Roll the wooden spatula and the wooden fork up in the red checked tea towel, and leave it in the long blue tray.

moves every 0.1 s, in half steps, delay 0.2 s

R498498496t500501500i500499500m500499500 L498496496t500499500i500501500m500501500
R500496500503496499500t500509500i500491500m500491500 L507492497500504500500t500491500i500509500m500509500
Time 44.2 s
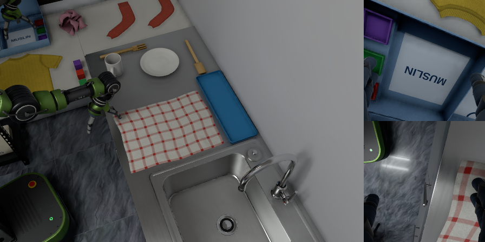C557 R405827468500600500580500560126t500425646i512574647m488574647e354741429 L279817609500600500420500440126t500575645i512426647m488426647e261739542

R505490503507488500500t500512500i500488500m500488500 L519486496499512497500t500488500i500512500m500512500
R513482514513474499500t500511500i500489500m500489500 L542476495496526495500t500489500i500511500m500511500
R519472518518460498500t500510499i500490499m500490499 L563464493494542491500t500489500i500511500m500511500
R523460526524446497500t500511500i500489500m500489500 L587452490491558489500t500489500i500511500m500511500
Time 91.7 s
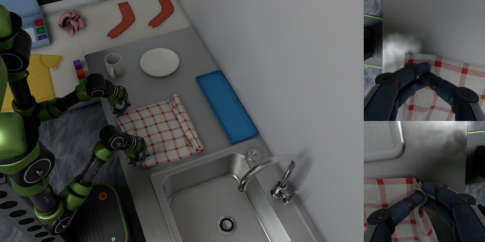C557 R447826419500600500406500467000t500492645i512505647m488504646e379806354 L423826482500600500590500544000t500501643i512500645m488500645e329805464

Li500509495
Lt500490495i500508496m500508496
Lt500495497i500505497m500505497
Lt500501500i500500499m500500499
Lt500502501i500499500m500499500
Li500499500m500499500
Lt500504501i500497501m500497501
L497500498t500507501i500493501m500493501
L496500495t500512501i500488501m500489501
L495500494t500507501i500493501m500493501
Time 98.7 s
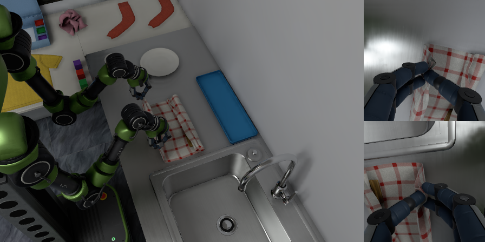C557 R471803429503600501406503467000t500492645i512505647m488504646e402804377 L450803490503600501590497544000t500508645i512497647m488495647e366805469

R590432531503500492500 L592430532503500492500
R595436531503500492500 L594436533503500492500
R598442534503500492500 L597442535503500492500
R602452536503500492500 L602454536503500492500
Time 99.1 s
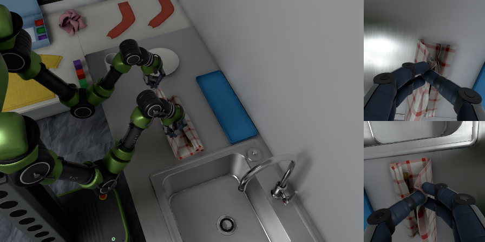C557 R490789435507600503406507467000t500492645i512505647m488504646e421795390 L468789497507600502589493544000t500508645i512497647m488495647e390797475

R603466537503500492500 L604466535504500491500
R606480537504500491500 L606480537504500491500
R606496537504500491500 L606494537504500491500
R600516535502500489500 L600516535502500489500
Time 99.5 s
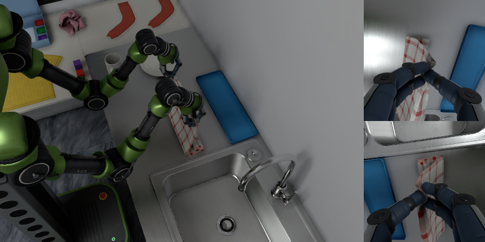C557 R508782441511599504406511467000t500492645i512505647m488504646e433786396 L487782503511599504589489544000t500508645i512497647m488495647e404788479

R594538533502500489500 L594538533502500489500
R583562528505500489500 L583564528502500489500
R575580525505500489500 L575582525504500491500
R563596522 L561596520504500491500
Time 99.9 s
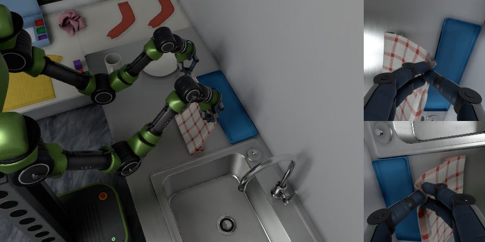C557 R524786447515599505407516467000t500492645i512505647m488504646e438782398 L502786509515599505589485544000t500508645i512497647m488495647e409784481

R552604519502500494500 L554604517
R541610514 L541610514
R532610510 L533610513
R521604505 L520604509
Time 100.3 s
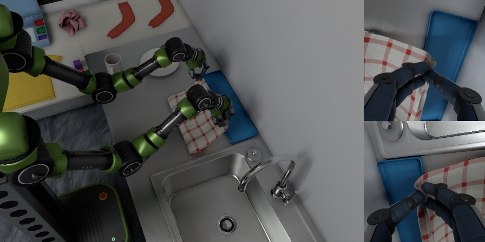C557 R536802451519598506408520467000t500493645i512505647m488504646e440781398 L514802513518598507588481544000t500508645i512497647m488495647e410783482

R513590499 L510590507
R505568496 L502568504
R501546496t500525485i500479488m500482490 L498546503i500519489
Rt500517490i500487492m500490494 Lt500483490i500511493m500512493
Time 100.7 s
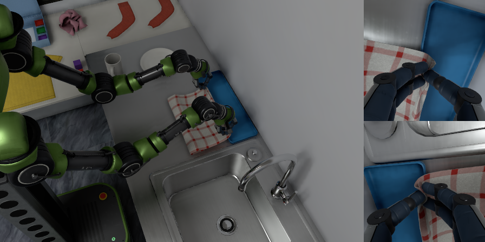C557 R540819452519598506408520467000t500493645i512505647m488504646e440781397 L518820515519598507588480543000t500508645i512497647m488495647e409783482

Rt500500497i500503497m500505498 L497506501t500500497i500495498m500497498
R498498499t500488500i500514499m500515500 Lt500512500i500487500m500487500
R498496499t500485501i500515500m500516501 L498494499t500515501i500483501m500485500
R498494499t500486502i500514501m500513502 Lt500514502i500485501m500487501
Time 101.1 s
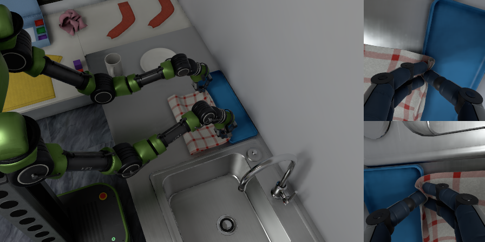C557 R540824452520598507408521467000t500492644i512507646m488506645e440782396 L518824515519598507588480543000t500508644i512494645m488493646e408784482

R498492499t500494501i500506501m500506501 L498492499t500504500i500495500m500496500
R498488499t500499500 L498488499t500508500i500492500m500492500
R497482498 L498480496t500504500i500496500m500495500
R492474490500502500500 L494474488t500512500i500488500m500487500
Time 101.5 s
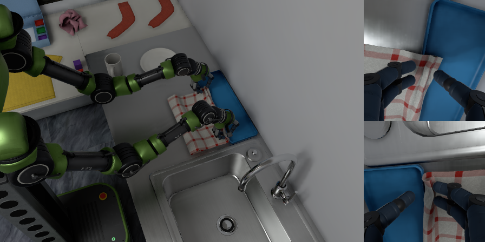C557 R540823452520598507408521467025t500478646i512521647m488520647e440782396 L518823515519598507588480543025t500521645i512480646m488480647e408784482

R485468475501504503500 L487470474499502502500t500517500i500482500m500482500
R472470449499508504500 L477474452498504506500t500516500m500484500
R461474427500510507500 L468482430496506509500i500489500
R450482407499512509500 L461492415496506512500
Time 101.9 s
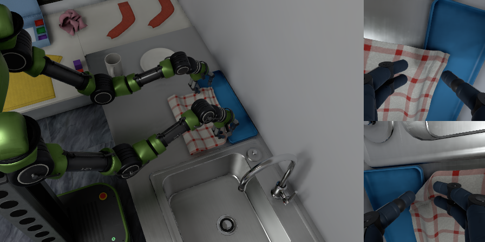C557 R538818448519598506407520469025t500479645i512521647m488520647e438783395 L516819512518598506588481543059t500539646i512463647m488463647e408785481

R445486397498514511500 L458496406496506512500
R442490394496514512500 L457498404496506512500
R441490391496516512500 L456500402496508512500
R442490394496516512500 L457500404496508512500
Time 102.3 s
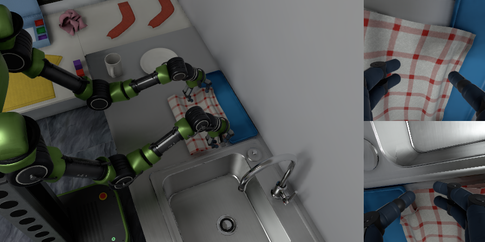C557 R531816434515599505404515476025t500479645i512521647m488520647e434789389 L510818498513599504591487540068t500543645i512458647m488459647e405787476

R441490391496516512500 L457500404496508512500
R440490393496516512500 L459498408496508512500
R442490394496514512500 L461500412496506512500
R444490398498514511500 L468498430496504509500
